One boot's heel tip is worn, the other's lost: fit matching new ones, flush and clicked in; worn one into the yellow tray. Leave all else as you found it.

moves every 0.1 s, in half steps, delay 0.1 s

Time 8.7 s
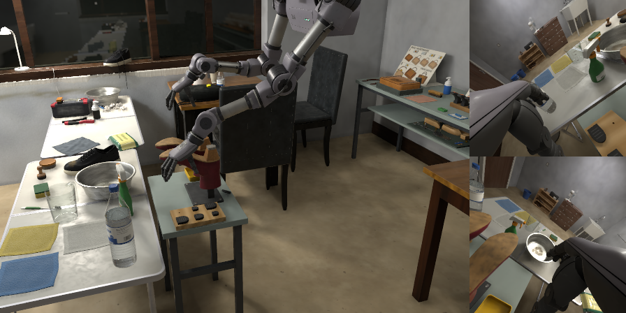C525 R434655726500600500404500471096t515488623i526605624m505606625r484606622l460602603e537612745 L444682600500600500596500529096t515512623i526395624m505394625r484394622l460398603e539602624

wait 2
Rr501490501l500498501
Rr504458494l505476507
Rr505437467l511447495
Rr504448447l512439467
Rr501477457l507461453
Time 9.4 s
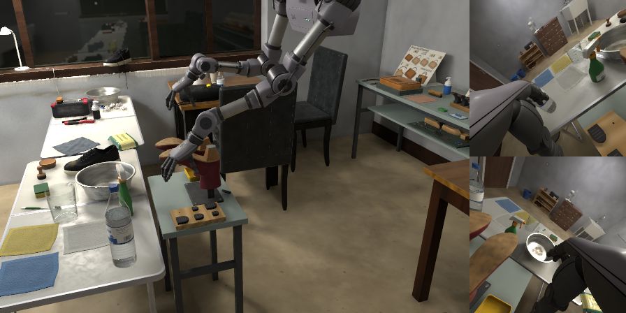C525 R434655726500600500404500471096t515488623i526605624m505606625r488564614l466576610e537612745 L444682600500600500596500529096t515512623i526395624m505394625r484394622l460398603e539602624

Rr500496478l502489465
Rr500499493l499502485
Rr500500495l500501494
B496501504
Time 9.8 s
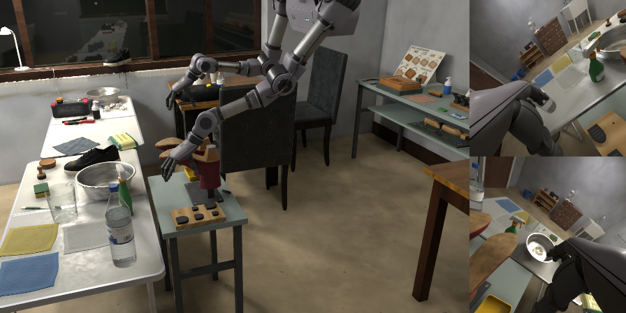C525 R434655726500600500404500471096t515488623i526605624m505606625r489539570l473538563e537612745 L444682600500600500596500529096t515512623i526395624m505394625r484394622l460398603e539602624

Rr500501498 B486502513
B472504526
B459506538
B449507547
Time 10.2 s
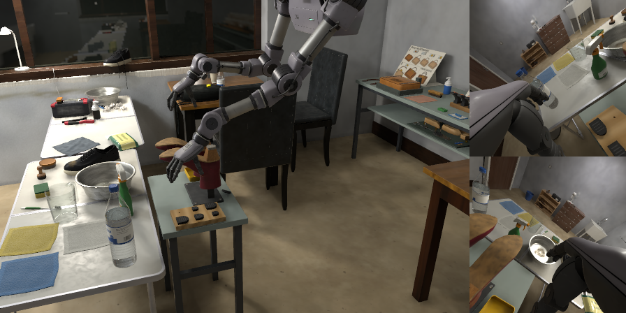C525 R437655721500600500405500467096t515488623i526605624m505606625r489540566l473538560e540612744 L453682596500600500595500532096t515512623i526395624m505394625r484394622l460398603e547602623

B443507553
B441507555
B441507555
B446507551
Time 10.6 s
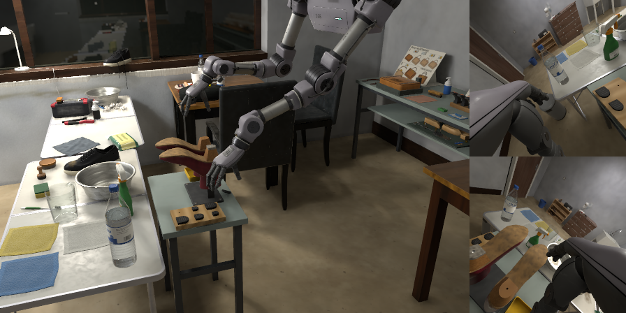C525 R456655702500600500412500453096t515488623i526605624m505606625r489540566l473538560e553613741 L491682581500600500588500547096t515512623i526395624m505394625r484394622l460398603e579602623

B456506543
B466505532
B478503521
B492501508
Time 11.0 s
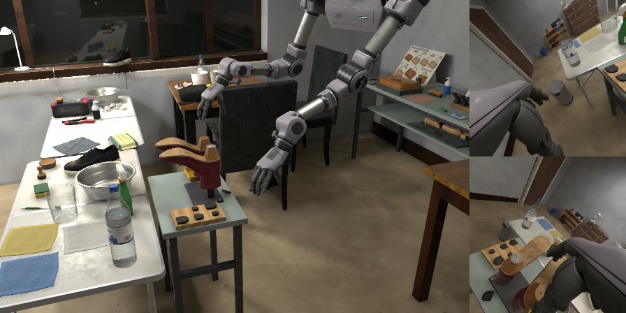C525 R474655689500600500419500442096t515488623i526605624m505606625r489540566l473538560e565613740 L525682574500600500581500558096t515512623i526395624m505394625r484394622l460398603e607602627

hold
hold
hold
hold
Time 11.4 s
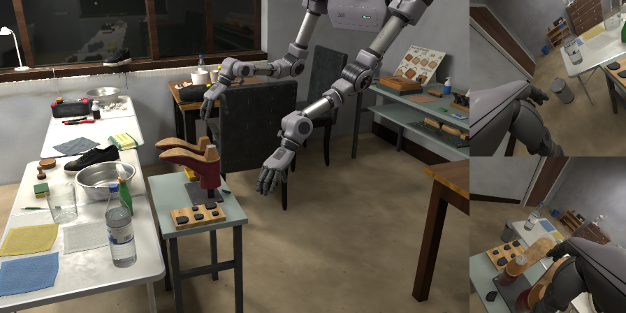C525 R475655688500600500420500441096t515488623i526605624m505606625r489540566l473538560e566612740 L528682573500600500580500559096t515512623i526395624m505394625r484394622l460398603e609602628

hold
R497504485500506500500t500502501i500499501m500498500
R493510470500514500500t500505501i500495501m500495500
R490514453500520502500t500508501i499492501m500492500
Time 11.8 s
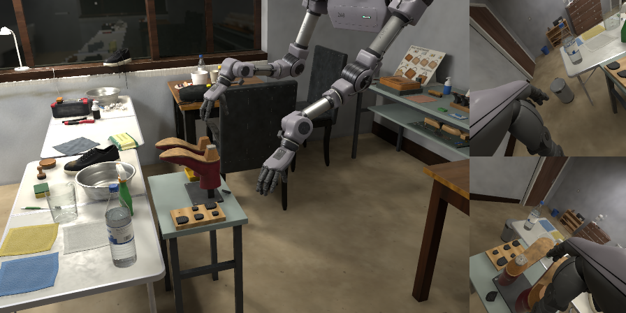C525 R475656687500600500419500442096t515488623i526605625m505606625r489540566l473538560e566613738 L528682573500600500580500559096t515512623i526395624m505394625r484394622l460398603e609602628

R488516444500526502500t500510501i499491500m500490500
R487520438500530502500t500510500i500494499m500489500
R486526435500530502500t500511500m500489500
R490536444500524502500t500511500i500496499m500489500
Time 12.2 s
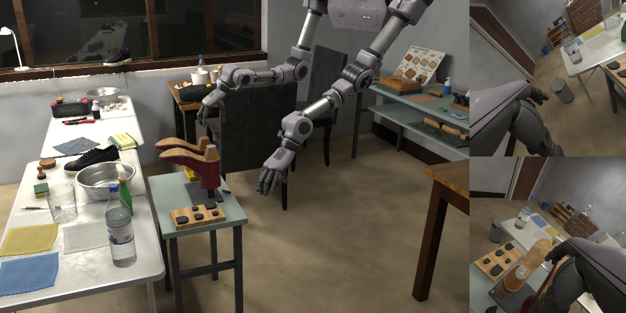C525 R473659675500600500409499459079t515499625i525592627m505595625r489540566l473538560e567614722 L528682573500600500580500559096t515512623i526395624m505394625r484394622l460398603e609602628

R493544457500518502500t500506500i499493499m500494500
R497546479500510502500t500505500i499491500m500495500
R497540493t500504500i500496500m500496500
R498524502i500496500
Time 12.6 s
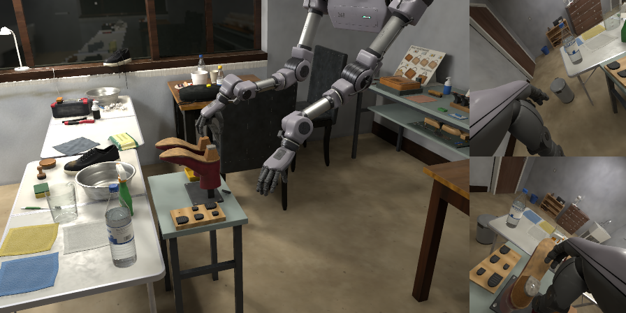C525 R471668666499600499404499472061t515509624i524585625m505585625r489540566l473538560e566612711 L528682573500600500580500559096t515512623i526395624m505394625r484394622l460398603e609602628

Rt500512499i500494500m500494499r500500499l500500499
R500500500t499500500i500499500m500499500
Rt500499500i500499500
R500502500t500495500i500502500
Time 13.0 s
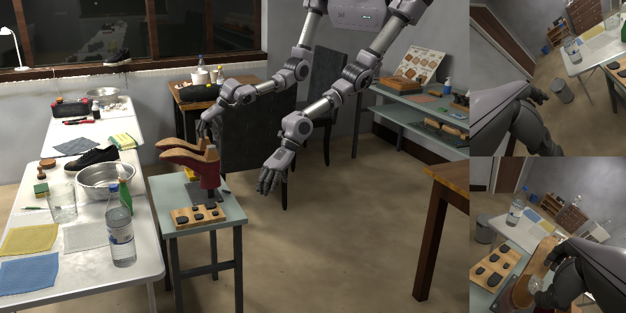C525 R471671666498600499404498472047t515517624i523580626m505579625r489540566l473538559e566612710 L528682573500600500580500559096t515512623i526395624m505394625r484394622l460398603e609602628

R500514500m500501500r500500501l500500501
R500528500t500499500
R500536500
R500538502
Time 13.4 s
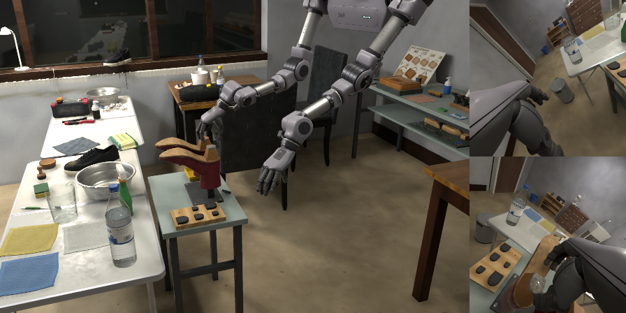C525 R471675666498600499404498472054t515512624i524581626m505581625r489540566l473538560e565611710 L528682573500600500580500559096t515512623i526395624m505394625r484394622l460398603e609602628

R500532502
R500524500
hold
hold
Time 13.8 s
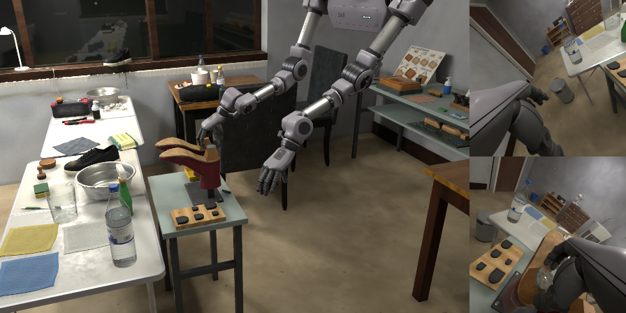C525 R470682666498600499404498472054t515512624i524582626m505581625r489540566l473538560e564610709 L528682573500600500580500559096t515512623i526395624m505394625r484394622l460398603e609602628

R500500500
hold
Rt500502500i500498500m500498500
Rt500506500i500495500m500495500
Rt500509500i499492500m500492500
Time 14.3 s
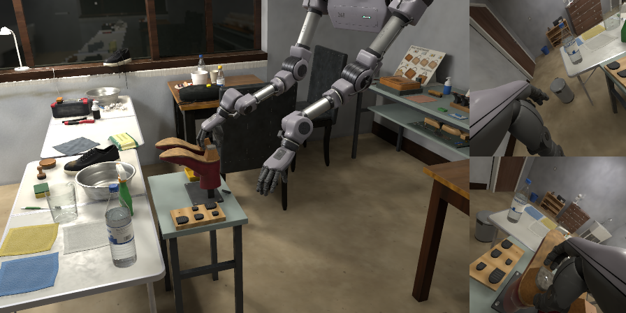C525 R470682666498600499404498472053t515513624i524581626m505580625r489540566l473538560e563610709 L528682573500600500580500559096t515512623i526395624m505394625r484394622l460398603e609602628

Rt500511500i499490500m500490500
Rt500511500i499489500m500489500
Rt500503499i500497499m500498499r500500499l500500499
Rt502526492i499488496m500489495r500500498l500500498
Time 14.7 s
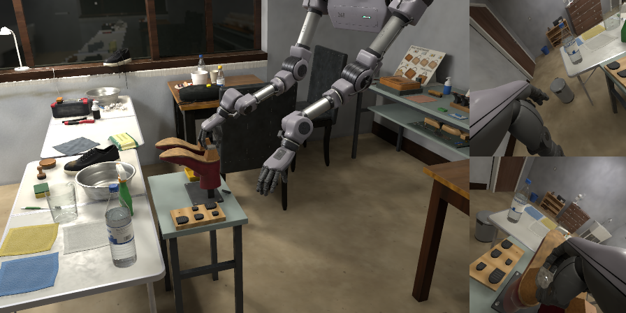C525 R470682666498600499404498472034t515521625i523571626m505571626r489540566l473538560e563610709 L528682573500600500580500559096t515512623i526395624m505394625r484394622l460398603e609602628

Rt506546478i498478492m500479490r500500497l500500497
Rt508554469i498471489m500473487r500500497
R500494500r500500497l500500498
R498490502t508554468i497468488m500470486r500500497l500500498
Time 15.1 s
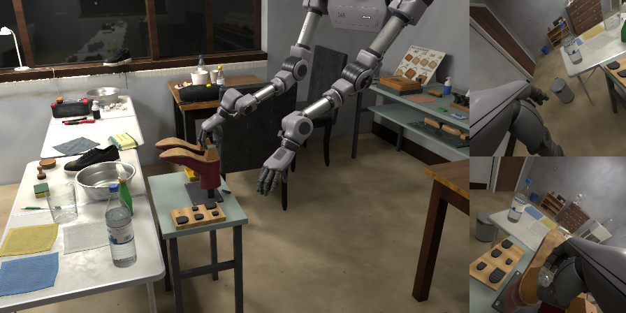C525 R471682666498600499404498472031t515525624i523571625m505571624r489540563l473538557e564610709 L528682573500600500580500559096t515512623i526395624m505394625r484394622l460398603e609602628

R498484502r500500497l500500498
R498476500t508552468r500500497l500500498
R496468499t508550471i497469488m500470485r500501497l500500498
R496462501t507547475i498471489m500472487r500501497l500501498
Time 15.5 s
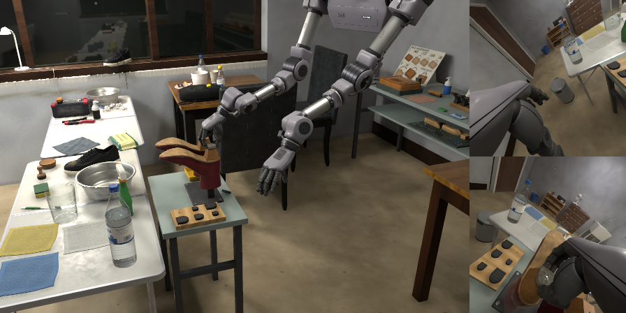C525 R471680666498600499404498472031t514525624i523571625m505571625r489540559l473538555e564611709 L528682573500600500580500559096t515512623i526395624m505394625r484394622l460398603e609602628

R497460514t507545477i498473490m500474488l500501498
R494456527t507543479i498475491m500475489r500501498l500501498
R480468559500498498500t506542481i498476492m500476490
R472490586t506541481r500501499l500501499
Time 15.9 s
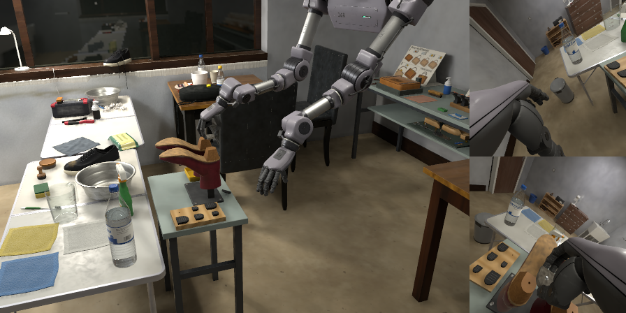C525 R469670670498600499404498472031t514525624i523571625m505571625r488542556l473539552e566612713 L528682573500600500580500559096t515512623i526395624m505394625r484394622l460398603e609602628

R469506602t506541482m500477490
R471514602500500498500t506540482i498477492l500501499
R471518602r500501500
R468520604500500498500
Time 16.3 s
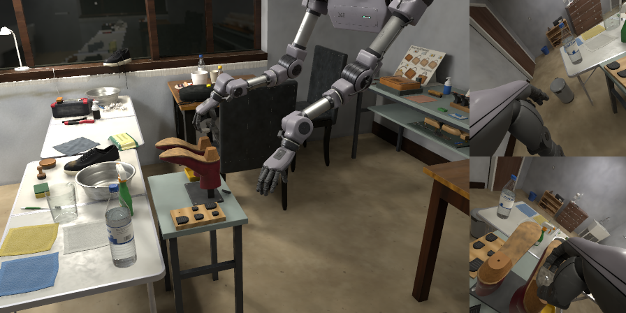C525 R463672692500600499404500471031t514525624i523570625m505571625r488542556l472540551e561612728 L528682573500600500580500559096t515512623i526395624m505394625r484394622l460398603e609602628

R471524602t506541481
R471524600
R476522589
R478518577
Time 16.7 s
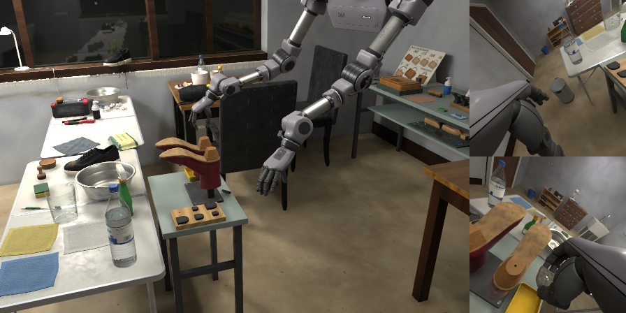C525 R457677715501600499404500471031t514524624i523570625m505571625r488543556l472540551e555608743 L528682573500600500580500559096t515512623i526395624m505394625r484394622l460398603e609602628

R482514560t507542481i498476492m500477490
R487512548502502500500
R492506525
hold
